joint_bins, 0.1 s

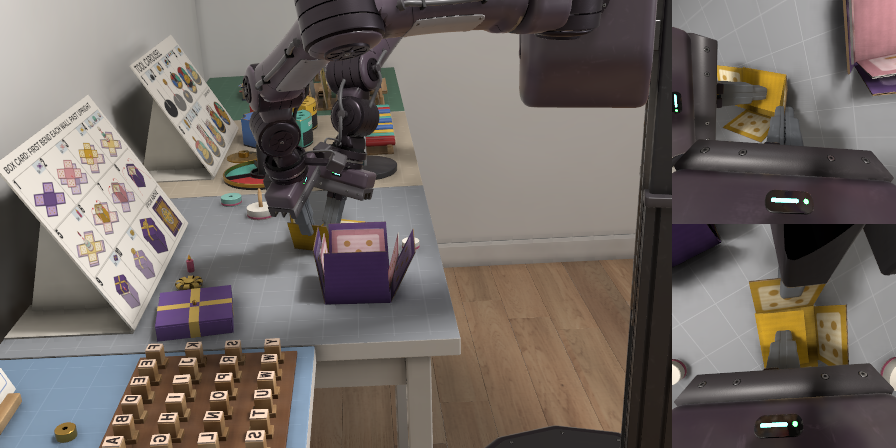R joints 81 16 -108 94 -52 -19 81, 463 52 22, 21 26 -94, 97 -17 17, 0. L joints 94 41 -119 96 -46 15 -40, 480 112 56, -5 -39 -92, 12 91 -39, 0. Torso joints 742. Base. Camera 43 1320 568, 28 -88 -37, -96 -28 -6

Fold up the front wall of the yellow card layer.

129 130 129 133 126 125 132 0 128 128 128 128 128 128 128 0 128 128 128 128
